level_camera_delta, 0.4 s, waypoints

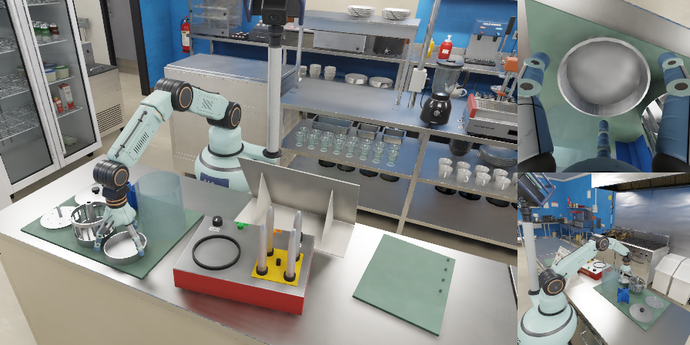R -408 798 902, 0 100 -1, -80 1 59, 142, tips 0 -82 147, 71 41 146, -71 41 147. Base. Camera 852, 2 50 86, 100 -3 0

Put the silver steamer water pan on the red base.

R500514500500500500496t500505500i495497500m504498500 B500500500
